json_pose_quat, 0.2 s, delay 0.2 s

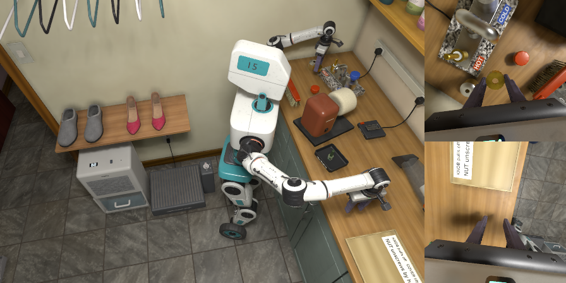R 519 -346 108, 0 0 -100, -92 -38 0, 47. L 353 564 111, 0 -1 -100, -33 -95 1, 51. Base. Camera 104 -977 1310, -17 57 -80, 97 23 -5
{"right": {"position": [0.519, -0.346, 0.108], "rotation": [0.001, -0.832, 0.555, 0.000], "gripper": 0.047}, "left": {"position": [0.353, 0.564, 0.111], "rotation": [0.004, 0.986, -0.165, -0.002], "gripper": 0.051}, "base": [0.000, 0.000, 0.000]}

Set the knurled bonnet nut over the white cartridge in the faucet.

{"right": {"position": [0.520, -0.346, 0.108], "rotation": [0.002, -0.832, 0.555, 0.000]}, "left": {"position": [0.416, 0.603, 0.164], "rotation": [0.000, 1.000, -0.014, 0.000], "gripper": 0.041}}
